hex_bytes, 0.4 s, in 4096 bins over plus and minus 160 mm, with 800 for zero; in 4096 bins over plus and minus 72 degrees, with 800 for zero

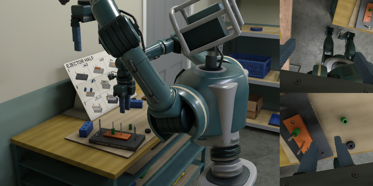R -68 579 1409, 0 100 0, 50 0 87, 31. L -156 217 1071, 0 100 0, 51 0 86, 110. Base. Camera 713, 0 34 94, 100 0 0

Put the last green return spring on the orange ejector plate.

78AA5CA187F88026CAB7D800800800800800800000800800800
